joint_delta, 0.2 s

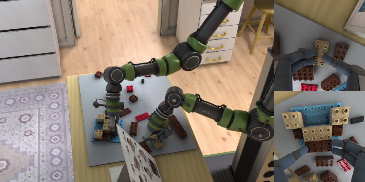R joints -13 29 69 36 -79 116, 643 -23 51, 0 0 -100, -24 -97 0, 52, tips 0 -34 131, 12 35 132, -12 35 133. L joints -27 -2 107 -29 -76 -134, 474 77 26, 0 0 -100, 94 33 0, 14, tips 0 16 129, 12 -15 131, -12 -16 131. Torso joints 692. Base. Camera 733 989 1200, -14 -72 -68, -98 19 0

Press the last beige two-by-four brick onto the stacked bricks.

R501499518499485510501t500498502i500498500m500498499 L500500499500501501486t500491495i500507496m500508497 B500500500
